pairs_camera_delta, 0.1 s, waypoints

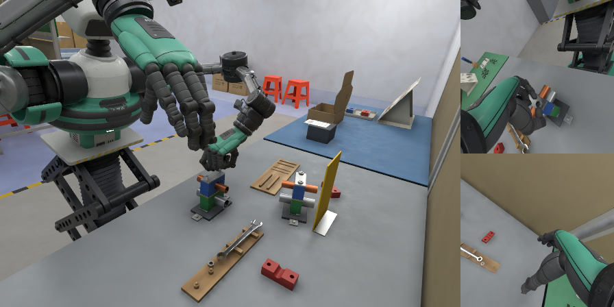R -76 -38 367, -6 91 41, 82 28 -51, 96, tips 15 -12 123, 21 106 124, 4 106 125, -13 107 122, -28 104 102. L -32 52 770, -6 90 42, 92 -11 37, 11, tips 18 -29 106, 17 -65 108, 6 -43 73, -10 -39 64, -21 -39 57. Base. Camera 483, 6 -91 -42

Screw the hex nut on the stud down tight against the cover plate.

R: position x=+0 y=+0 z=-1 rotation rx=+0.2 ry=+0.0 rz=+0.0 thumb thumb_x=+0 thumb_y=+0 thumb_z=+0 | L: position x=+2 y=-1 z=+1 rotation rx=+2.1 ry=-42.2 rz=-19.1 grip=-1 thumb thumb_x=+0 thumb_y=+0 thumb_z=+0 index index_x=+0 index_y=+0 index_z=+0 middle middle_x=+0 middle_y=+0 middle_z=+1 ring ring_x=+0 ring_y=-1 ring_z=+2 little little_x=+0 little_y=+0 little_z=+2 | base forward=+0 left=+0 turn_left=+0.0
